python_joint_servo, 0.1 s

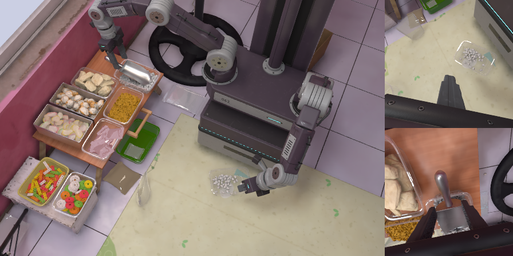R joints 80 52 63 4 81 8, 147 -596 304, 3 27 -96, -100 -2 -4, 54. L joints 1 40 97 34 52 23, 447 82 285, -3 -44 -90, -75 61 -27, 0. Torso joints 9. Camera 1182 156 1835, -49 -19 -85, -43 90 4
right.servo_j([1.389, 0.903, 1.098, 0.065, 1.409, 0.140])
right.gripper.move(0.054)
left.servo_j([0.026, 0.701, 1.700, 0.596, 0.900, 0.399])
left.gripper.move(0.000)
torso.move(0.009)

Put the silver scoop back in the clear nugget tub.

right.servo_j([1.384, 0.798, 1.174, 0.067, 1.438, 0.146])
right.gripper.move(0.066)
